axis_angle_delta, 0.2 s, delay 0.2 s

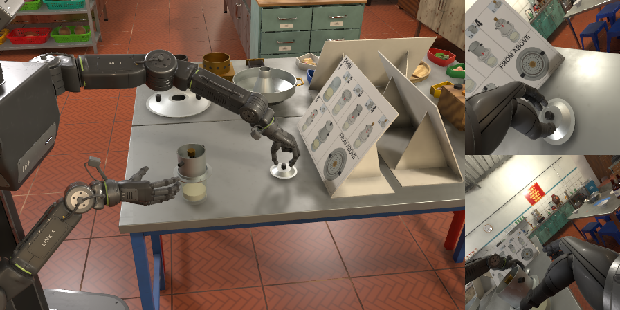R 428 15 158, 41 90 -12, 91 -41 0, 81, tips 13 -11 103, 18 89 104, 3 90 105, -11 90 102, -24 88 86. L 731 288 41, -1 0 -100, -100 -9 1, 31, tips 13 -18 104, 20 -61 106, 5 -61 105, -8 -34 55, -18 -33 50. Base. Camera 726 -898 836, -11 83 -55, 99 13 0

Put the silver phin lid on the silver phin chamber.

right position: 0.0 0.0 0.0; gripper: 8.0; thumb: 0.0 0.0 0.0; index: 0.0 0.0 0.0; middle: 0.0 0.0 0.0; ring: 0.0 -0.1 0.0; little: 0.0 0.1 0.0
left position: 0.0 0.0 -1.0; rotation: 0.33 -0.94 0.01 0.1; gripper: 3.1; thumb: 0.0 0.0 0.0; index: 0.1 0.0 0.0; middle: 0.0 -0.1 0.0; ring: 0.0 0.0 -0.1; little: 0.0 0.0 0.0
base: 0.0 0.0 0.0
